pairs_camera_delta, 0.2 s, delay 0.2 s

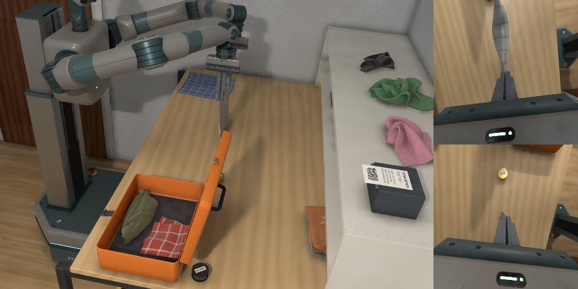R 13 -186 1700, -9 90 42, -98 -15 11, 2. L 55 -310 1881, -11 93 36, -98 -16 11, 2. Base. Camera 1068, 6 -82 -57

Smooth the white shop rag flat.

R: position x=+6 y=+2 z=-2 rotation rx=+0.0 ry=+0.0 rz=+0.0 grip=-2 | L: position x=+6 y=+0 z=+0 rotation rx=+0.0 ry=+0.1 rz=+0.0 grip=-2 | base forward=+0 left=+0 turn_left=+0.0
